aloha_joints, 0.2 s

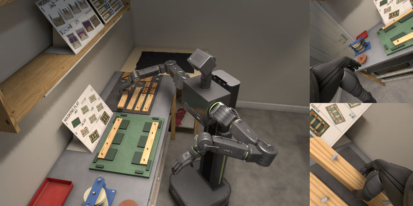R joints 111 112 -116 103 59 -54 38, 362 -616 82, 0 0 -100, 80 -60 0, 38, tips 13 12 104, 19 62 105, 5 62 105, -8 34 48, -17 32 46. L joints 139 93 -123 129 84 -69 23, 421 330 225, 0 0 -100, -96 26 0, 81, tips 13 10 103, 18 -89 104, 3 -90 105, -11 -90 102, -24 -88 86. Torso joints 722. Base. Camera 896 991 1243, -36 -72 -60, -88 47 -3
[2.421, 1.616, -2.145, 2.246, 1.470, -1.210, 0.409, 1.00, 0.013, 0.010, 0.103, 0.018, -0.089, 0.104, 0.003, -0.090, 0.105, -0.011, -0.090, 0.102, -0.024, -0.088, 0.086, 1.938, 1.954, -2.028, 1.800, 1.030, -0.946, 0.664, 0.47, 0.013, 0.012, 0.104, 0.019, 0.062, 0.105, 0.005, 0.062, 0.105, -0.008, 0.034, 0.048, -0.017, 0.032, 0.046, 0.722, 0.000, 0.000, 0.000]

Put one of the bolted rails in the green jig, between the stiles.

[2.421, 1.615, -2.145, 2.245, 1.470, -1.209, 0.408, 1.00, 0.013, 0.010, 0.103, 0.018, -0.089, 0.104, 0.003, -0.090, 0.105, -0.011, -0.090, 0.102, -0.024, -0.088, 0.086, 1.948, 2.004, -1.944, 1.940, 1.201, -0.985, 0.361, 0.29, 0.016, 0.047, 0.093, 0.018, 0.044, 0.100, 0.005, 0.045, 0.099, -0.008, 0.034, 0.048, -0.017, 0.032, 0.046, 0.721, 0.000, 0.000, 0.000]
